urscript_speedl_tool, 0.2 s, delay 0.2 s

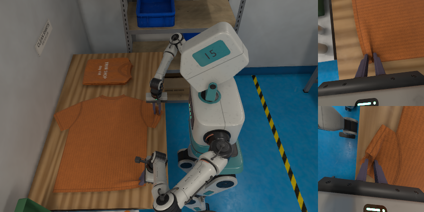R -39 1297 1043, 0 100 0, -100 0 -2, 20. L -121 1293 566, -38 93 -1, -1 1 100, 19. Base. Camera 2071, -2 76 64, 100 2 0

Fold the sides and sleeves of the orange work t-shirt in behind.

speedl(in_tool([0.001, 0.009, -0.004, 0.01, 0.01, 0.00]), a=5) # right
rq_move(236) # right
speedl(in_tool([-0.001, 0.012, 0.005, 0.03, 0.01, 0.01]), a=5) # left
rq_move(236) # left
set_base([0.000, 0.000, 0.00])
